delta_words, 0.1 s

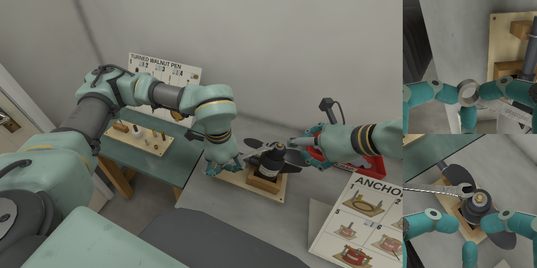R 266 391 305, -31 79 53, 95 31 9, 28, tips 0 -22 132, 19 10 133, -19 11 133. L 65 464 282, 17 99 1, -6 0 100, 18, tips 0 20 132, 15 -12 130, -10 -7 130. Base. Head 25 48. Camera 689, 0 75 67, 100 0 0

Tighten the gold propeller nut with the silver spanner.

R right 1 tipaway 0 close 1t500500500i500500500m500501500 L right 6 down 3 away 2 cw 1 close 15t500485488i489514493m514507487 B500500500 E500500
